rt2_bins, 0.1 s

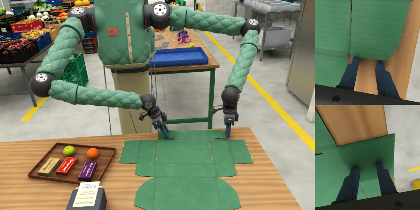R 563 239 24, 3 41 -91, -100 8 0, 30. L 590 563 15, 14 -2 -99, -96 23 -14, 30. Base. Camera 1626 214 778, -88 -1 -48, 2 100 -6

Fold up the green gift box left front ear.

0 128 128 128 128 128 128 185 128 128 128 129 128 145 185 128 128 128
